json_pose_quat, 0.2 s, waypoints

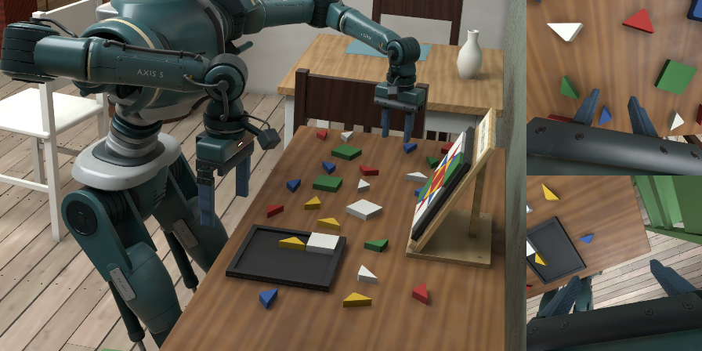R 386 -429 220, 0 0 -100, 0 -100 0, 110. L 442 374 66, 0 0 -100, -99 16 0, 46. Base. Camera 932 -1510 818, -37 83 -41, 91 42 2
{"right": {"position": [0.386, -0.429, 0.220], "rotation": [0.000, -1.000, 0.000, 0.000], "gripper": 0.110}, "left": {"position": [0.442, 0.374, 0.066], "rotation": [0.002, -0.648, 0.762, -0.002], "gripper": 0.046}, "base": [0.000, 0.000, 0.000]}

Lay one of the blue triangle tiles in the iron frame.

{"left": {"position": [0.442, 0.429, 0.061], "rotation": [0.004, -0.633, 0.774, -0.002]}}
